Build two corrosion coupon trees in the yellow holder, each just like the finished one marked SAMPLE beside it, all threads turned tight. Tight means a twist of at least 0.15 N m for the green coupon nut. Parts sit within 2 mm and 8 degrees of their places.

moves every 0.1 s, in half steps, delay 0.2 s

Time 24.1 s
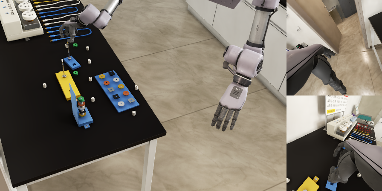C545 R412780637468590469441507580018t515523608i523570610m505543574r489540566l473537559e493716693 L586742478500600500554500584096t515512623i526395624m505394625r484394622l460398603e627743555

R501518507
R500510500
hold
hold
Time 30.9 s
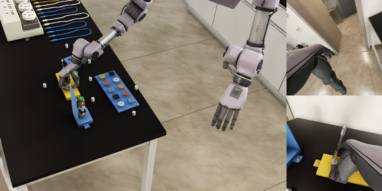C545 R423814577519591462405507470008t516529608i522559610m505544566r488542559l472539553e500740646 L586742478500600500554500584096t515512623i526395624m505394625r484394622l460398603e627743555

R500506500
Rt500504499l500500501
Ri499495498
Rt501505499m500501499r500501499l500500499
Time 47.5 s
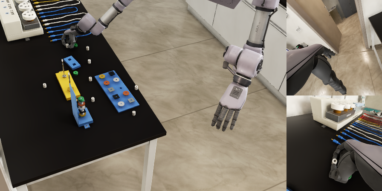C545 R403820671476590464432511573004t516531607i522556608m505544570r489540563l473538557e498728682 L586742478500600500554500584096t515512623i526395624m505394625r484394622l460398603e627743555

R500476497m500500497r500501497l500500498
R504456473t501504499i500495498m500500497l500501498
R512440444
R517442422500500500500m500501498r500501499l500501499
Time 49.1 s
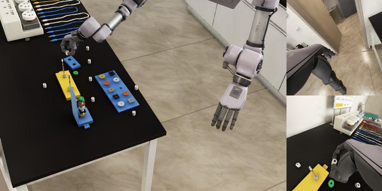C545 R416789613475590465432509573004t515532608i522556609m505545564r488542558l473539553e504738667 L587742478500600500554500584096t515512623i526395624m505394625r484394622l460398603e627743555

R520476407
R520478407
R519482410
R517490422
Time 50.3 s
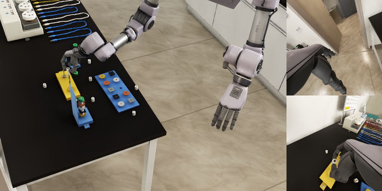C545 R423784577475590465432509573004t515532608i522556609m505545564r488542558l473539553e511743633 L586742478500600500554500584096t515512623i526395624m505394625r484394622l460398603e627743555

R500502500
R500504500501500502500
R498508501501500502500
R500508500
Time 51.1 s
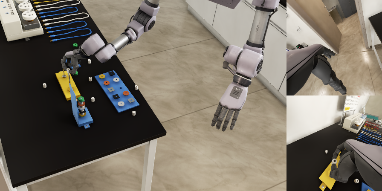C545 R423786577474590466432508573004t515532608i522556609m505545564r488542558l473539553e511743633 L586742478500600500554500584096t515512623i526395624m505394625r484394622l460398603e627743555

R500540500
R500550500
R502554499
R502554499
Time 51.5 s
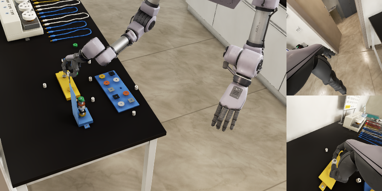C545 R423793577474590466432508573004t515532608i522556609m505545564r488542558l473539553e512743631 L586742478500600500554500584096t515512623i526395624m505394625r484394622l460398603e627743555

R501554502
R500552500
R500544500
R500530500t501503499i500496498l500501499
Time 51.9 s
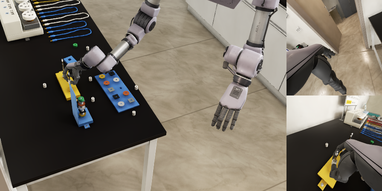C545 R423806577474590466432508573004t515532608i522556609m505545564r488542558l473539553e512743628 L586742478500600500554500584096t515512623i526395624m505394625r484394622l460398603e627743555

R500518500t500501500i500499500l500500499
R500512500t500499500i500501500l500499500
Rl500499501
Rt500499500
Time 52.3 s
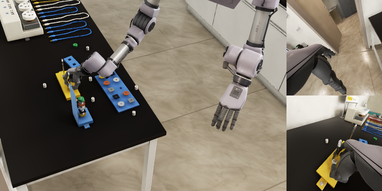C545 R423812577473590466432508573004t515531608i522556610m505545564r488542558l472539552e511742626 L586742478500600500554500584096t515512623i526395624m505394625r484394622l460398603e627743555

Rt500499500i500501500
Rt500497500i500503500
Rt501493500i501509499m500499503r500499502l500500502
Ri501509500m500499505r500499505l500499504
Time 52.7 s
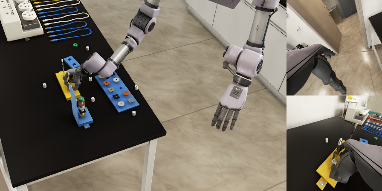C545 R423812577473590466432508573007t515530608i522558610m505545564r488542558l473539553e511742626 L586742478500600500554500584096t515512623i526395624m505394625r484394622l460398603e627743555

Rt501497500m500499507r500499506l500499505
R500496500t500501500m500500506r500499505
R500476500m500500505r500499504l500500502
R500452500l500500501
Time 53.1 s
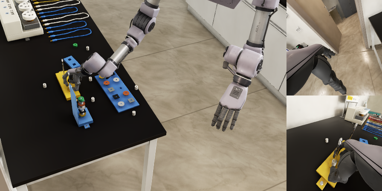C545 R423812577473590466432508573016t516524608i523567610m505544570r489541563l473538557e511742626 L586742478500600500554500584096t515512623i526395624m505394625r484394622l460398603e627743555

R498428501l500500501
R498410501
R499404498
R504412499501496502500t500498500i500502500
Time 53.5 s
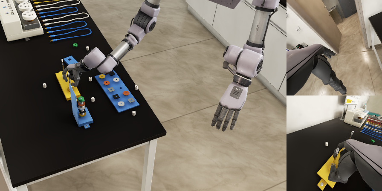C545 R423800577473590466432508573015t515525608i523567610m505544574r489540566l473538559e512743631 L586742478500600500554500584096t515512623i526395624m505394625r484394622l460398603e627743555

R535448495500480500500t500495500i501506500
R571484492500462500500t500494500
R588512491500454500500
R589522489500450500500i500502500
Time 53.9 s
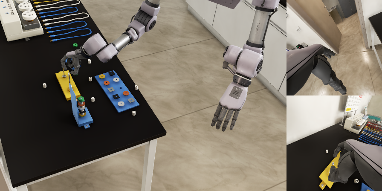C545 R428785577477590463425507566020t515522608i523571610m505544574r489540566l473538559e517746638 L586742478500600500554500584096t515512623i526395624m505394625r484394622l460398603e627743555

R585526488500452500500
R585530488499452498500
R584534489499452498500
R581534489498452501500
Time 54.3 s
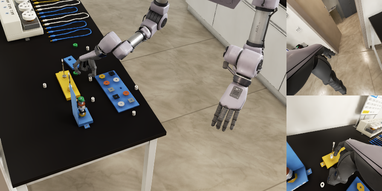C545 R448789574491590458407507535024t515519608i523574610m505544574r489540566l473538559e532748647 L586742478500600500554500584096t515512623i526395624m505394625r484394622l460398603e627743555

R582538487497452500500
R581542489499452498500
R576548490499452498500
R571552489499454498500
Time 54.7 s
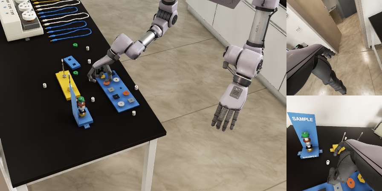C545 R467797571507590458400507500024t515519608i523574610m505544574r489540566l473538559e544747653 L587742478500600500554500584096t515512623i526395624m505394625r484394622l460398603e627743555

R551550492499462498500
R529546495500470500500
R512536498500484500500
R503524497499494498500
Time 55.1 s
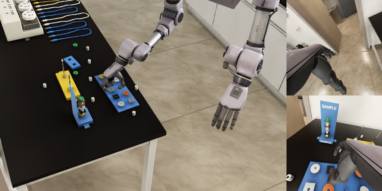C545 R480808569520590462405507469024t515519608i523574610m505544574r489540566l473538559e548747655 L587742478500600500554500584096t515512623i526395624m505394625r484394622l460398603e627743555

R500512500
hold
hold
hold
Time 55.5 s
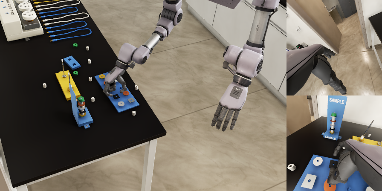C545 R481812569522590462407508464024t515519608i523574610m505544574r489540566l473538559e547747655 L586742478500600500554500584096t515512623i526395624m505394625r484394622l460398603e627743555

hold
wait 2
R502510499
R502520499t500503500i500498500
R502522499t500506500i499495500
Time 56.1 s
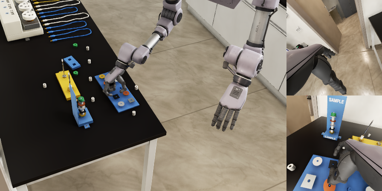C545 R481813569522590462407508464024t515519608i523574610m505544574r489540566l473538559e547747654 L586742478500600500554500584096t515512623i526395624m505394625r484394622l460398603e627743555

R500516500i499492500
R500510500t500503500i500495500
Ri499495500
Ri500496500
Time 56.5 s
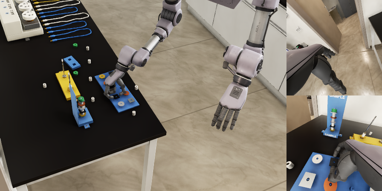C545 R481817569522590462407508464016t515525608i523567610m505544574r489540566l473538559e546747653 L586742478500600500554500584096t515512623i526395624m505394625r484394622l460398603e627743555

Rt500501500
Rt500503500i500499500
Rt500504500
Rt500501499i500497499
Rt500501499m500500497r500501498l500500498
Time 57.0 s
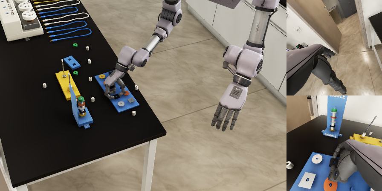C545 R481817569522590462407508464012t515527609i522564610m505544574r489540566l473538559e546747653 L586742478500600500554500584096t515512623i526395624m505394625r484394622l460398603e627743555

R500498500t500501499i500496498r500500497
R500490500m500500497l500500497
R497476503m500500497r500500497
R477452503i500497499l500501498
R455434505500498500500r500501498
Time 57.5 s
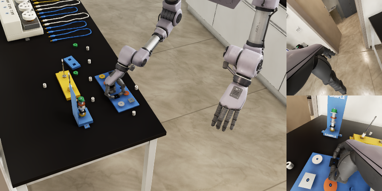C545 R481815569522590462407508464012t515526608i522563609m505544571r489540563l473538557e547747654 L586742478500600500554500584096t515512623i526395624m505394625r484394622l460398603e627743555

R435432506
R424440510500498500500
R419450511500496500500
R418452510
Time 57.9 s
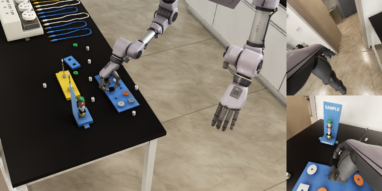C545 R471802571522590462407508464012t515526608i522563610m505544569r489541561l473539555e535747659 L586742478500600500554500584096t515512623i526395624m505394625r484394622l460398603e627743555

R415454510500498500500
R414458511500498500500
R412462512500498500500
R412464512500498500500
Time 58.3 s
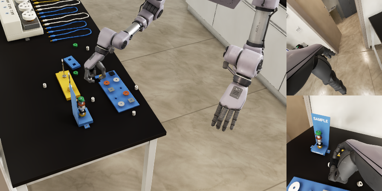C545 R453792573523590463408508461012t515526608i522563610m505544569r489541561l473539555e515743663 L586742478500600500554500584096t515512623i526395624m505394625r484394622l460398603e627743555

R412466512500496500500
R412472512
R426484511
R447496507
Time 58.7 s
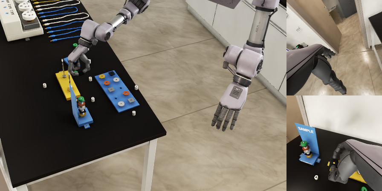C545 R433784575524590463409508459012t515526608i522563610m505544569r489541561l473539555e497735664 L586742478500600500554500584096t515512623i526395624m505394625r484394622l460398603e627743555

R473508504501500502500
R491514502
hold
R502504499
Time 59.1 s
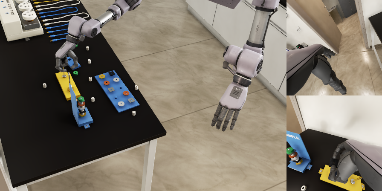C545 R423784577524590464409508459012t515526608i522563610m505544569r489541561l473539555e493733662 L586742478500600500554500584096t515512623i526395624m505394625r484394622l460398603e627743555

hold
hold
R500502500
R500504500
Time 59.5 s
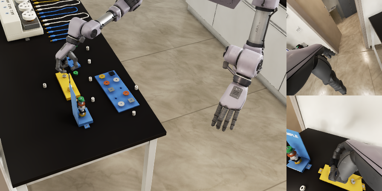C545 R424785577524590464409508459012t515526608i522563610m505544569r489541561l473539555e493734662 L586742478500600500554500584096t515512623i526395624m505394625r484394622l460398603e627743555

R500506500
R500508500
R500510500
R500512500
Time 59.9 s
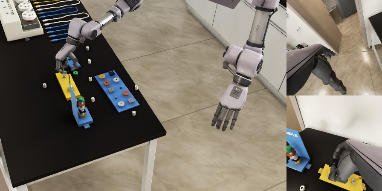C545 R424786577524590464409508459012t515526608i522563610m505544569r489541561l473539555e494734661 L586742478500600500554500584096t515512623i526395624m505394625r484394622l460398603e627743555

R500518500
R500526500
R500542500
R500556500
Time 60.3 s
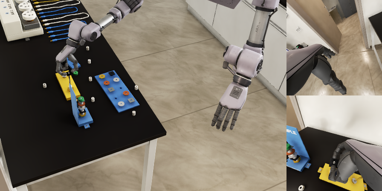C545 R424790577524590464409508459012t515526608i522563610m505544569r489541561l473539555e495735659 L586742478500600500554500584096t515512623i526395624m505394625r484394622l460398603e627743555

R501560502
R500558500
R500546500t501503499m500500499l500500499
R500532500500500500500
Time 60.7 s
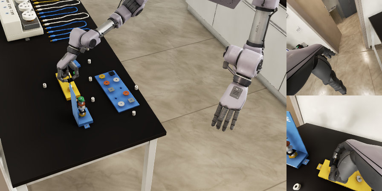C545 R424803577524590464409508459012t515526608i522563610m505544569r489541561l473539555e497737653 L586742478500600500554500584096t515512623i526395624m505394625r484394622l460398603e627743555

R500520500t500501500i500499500l500501500
R500512500t500499500i500501500m500500501l500500501
Rm500500501
Rt500498500i500502500
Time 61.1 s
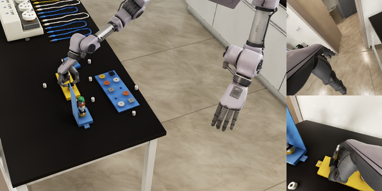C545 R424808577525590464409508459013t516526608i522563610m505544568r489541561l473539555e497738650 L586742478500600500554500584096t515512623i526395624m505394625r484394622l460398603e627743555

Rt500498500i500502500
Rt500496500i501506500m500500503r500499503l500499502
Rt500493501i501508500m500500504r500499504l500499503
Rt500495500m500500504
Rt500498500r500500502l500500502
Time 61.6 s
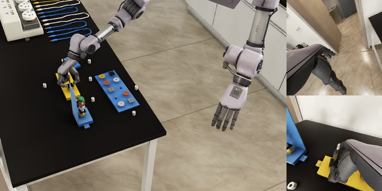C545 R424808577524590464409508459018t515523608i523568610m505544570r489540562l473538556e497738650 L586742478500600500554500584096t515512623i526395624m505394625r484394622l460398603e627743555

R500496500r500500502
R500476500m500500501l500500501
R500452500
R501436502
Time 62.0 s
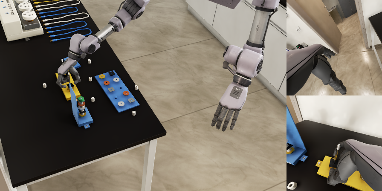C545 R424807577524590464409508459024t515519609i523573610m505544573r489540566l473538559e497738651 L586742478500600500554500584096t515512623i526395624m505394625r484394622l460398603e627743555

R501426502
R500422500
R499428506500502500500t500502500i500498500
R504456543500512500500t500506500i500495500
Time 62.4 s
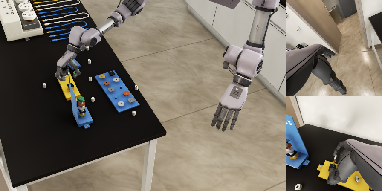C545 R424793577524590464409508459024t515519609i523573610m505544574r489540566l473538559e495735659 L586742478500600500554500584096t515512623i526395624m505394625r484394622l460398603e627743555

R511486584500524497500
R515508604500528497500i500496500
R513516605499530498500
R512520601499530498500
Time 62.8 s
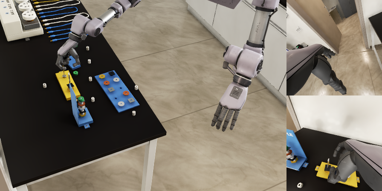C545 R425785589520590462405508471017t516524609i523569610m505544574r489540566l473538559e495728678 L586742478500600500554500584096t515512623i526395624m505394625r484394622l460398603e627743555

R512524601499530498500t500498499i500498499
R513524602499530498500t500501499i500496498m500500497r500500497l500500498
R512526601502530499500t500499500i500501500m500500501r500501500l500500501
R512528601502530499500i500500501m500500501r500500501l500500501
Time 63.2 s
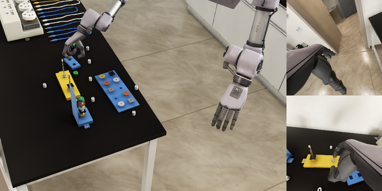C545 R427789611511590458401509493016t516525608i523566609m505544574r489540566l473538559e497717696 L586742478500600500554500584096t515512623i526395624m505394625r484394622l460398603e627743555

R514530600499530498500t500500501i500502501l500500501
R514530600499530498500t500501500
R512532598499530498500
R512534601500532497500
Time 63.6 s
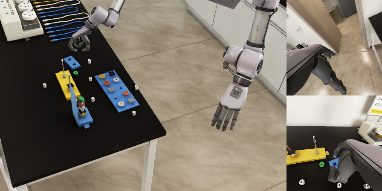C545 R430795633502590457402510515015t516525609i523566610m505544574r489540566l473538560e500708705 L586742478500600500554500584096t515512623i526395624m505394625r484394622l460398603e627743555

R512536598500532497500
R512542594500532500500
R511548589500530500500
R510548566500524500500
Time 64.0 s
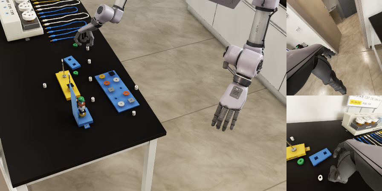C545 R432803655493590457408511538015t516525608i523567610m505544574r489540567l473538560e505706710 L586742478500600500554500584096t515512623i526395624m505394625r484394622l460398603e627743555

R506544542500518500500
R502532519500510500500
R501520504
R500510500
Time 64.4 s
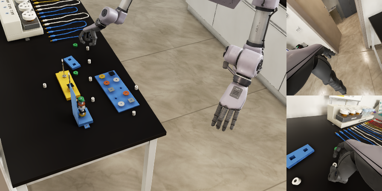C545 R434813667486590458415511552015t516525608i523567610m505544574r489540567l473538560e511713708 L586742478500600500554500584096t515512623i526395624m505394625r484394622l460398603e627743555

R500504500
hold
hold
hold
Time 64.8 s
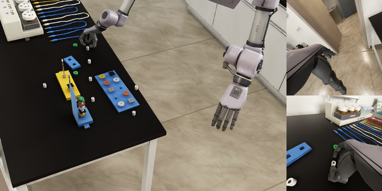C545 R434815668486590459416511553015t516525608i523567610m505544574r489540567l473538560e512714707 L586742478500600500554500584096t515512623i526395624m505394625r484394622l460398603e627743555

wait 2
R500512500
R499524498t500502500i500498500
R499526498t500505500i500495500
R500520500t500508500i500494500
R498512501t500509500i500495500
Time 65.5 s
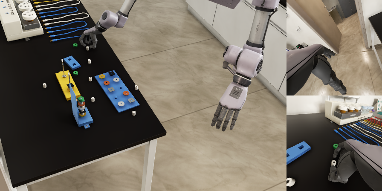C545 R434818667486590458416511553014t516526608i523566610m505544574r489540567l473538560e513718704 L587742478500600500554500584096t515512623i526395624m505394625r484394622l460398603e627743555

Ri500495500
Rt500499500i500496500
R501500502t500496499i500498499m500500499r500500499
Rt501499498i500497497m500500497r500500497l500500498
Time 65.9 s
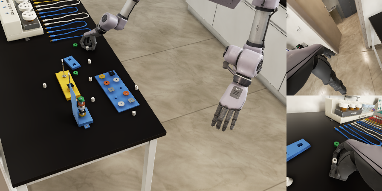C545 R433820667486590459416511553003t515534609i522560610m505544574r489540567l473538560e513720703 L586742478500600500554500584096t515512623i526395624m505394625r484394622l460398603e627743555

Ri500498498
Rt501505498i500496499m500500497r500500497l500500497
Rt500504499m500500497r500500497
R500498500m500500497r500500497l500500498
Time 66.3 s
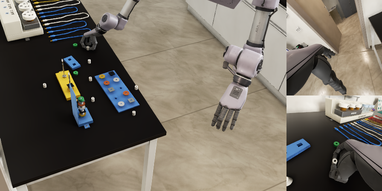C545 R434820668486590459416511553004t516532607i522558608m505544572r489540564l473538558e514720703 L586742478500600500554500584096t515512623i526395624m505394625r484394622l460398603e627743555

R500488500t500504500m500500497r500500497l500500498
R498474494m500500497r500500497l500500498
R495452468i500496499m500500497r500501498l500500498
R492436439
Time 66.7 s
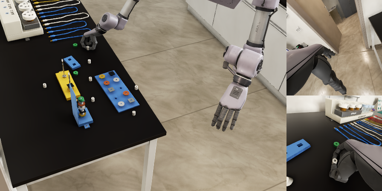C545 R434818668486590459416511553003t515533608i522557609m505544568r489540560l473538555e513717705 L586742478500600500554500584096t515512623i526395624m505394625r484394622l460398603e627743555

R492438417
R490448408t501504498m500501499r500501499l500501499
R489454404
R489458404501500502500
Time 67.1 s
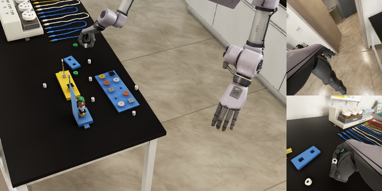C545 R432806654486590459416511553003t515533608i522557610m505544566r488541559l473538554e508714706 L586742478500600500554500584096t515512623i526395624m505394625r484394622l460398603e627743555

R490460402
R489462398i500496498l500501499
R488464399
R488464399
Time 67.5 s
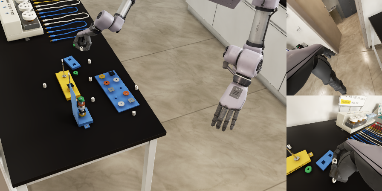C545 R430797633485590459416510553003t515533608i522557610m505545565r488542558l473539553e507723696 L586742478500600500554500584096t515512623i526395624m505394625r484394622l460398603e627743555

R488466399
R488468396500500503500
R490468395
R488470396
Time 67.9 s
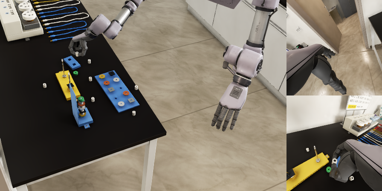C545 R427789611485590459416510553003t515533608i522557610m505545565r488542558l472539552e509736677 L586742478500600500554500584096t515512623i526395624m505394625r484394622l460398603e627743555

R487474398
R489478401
R492488417
R493498441
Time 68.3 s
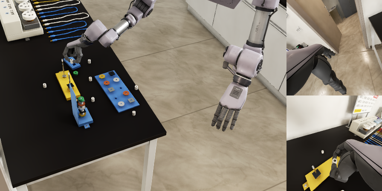C545 R424783588484590459416509553003t515533608i522557610m505545565r488542558l472539552e509743651 L586742478500600500554500584096t515512623i526395624m505394625r484394622l460398603e627743555

R498508468
R500514490
hold
hold
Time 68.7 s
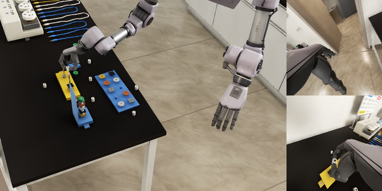C545 R423783577484590459416509553003t515533608i522557610m505545565r488542558l472539552e510744641 L586742478500600500554500584096t515512623i526395624m505394625r484394622l460398603e627743555

hold
hold
R500502500501500502500
R502504499501500504500
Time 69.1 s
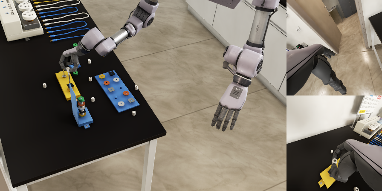C545 R423784577484590459416509553003t515533608i522557610m505545565r488542558l472539552e510744642 L586742478500600500554500584096t515512623i526395624m505394625r484394622l460398603e627743555

R502508499
R500510500
R500510500
R500512500t500503499i499495497
